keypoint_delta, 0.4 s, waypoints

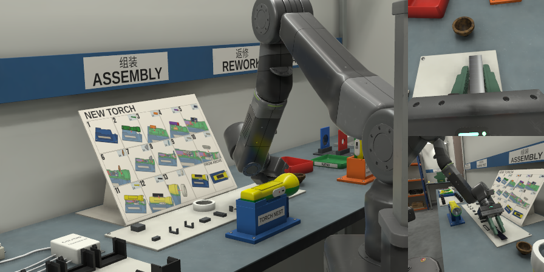R 191 412 1628, 49 65 57, 76 0 -65, 25. Base. Camera 1240, -1 16 99, 100 4 0

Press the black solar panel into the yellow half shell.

R499487501507502494497502502 B500500500
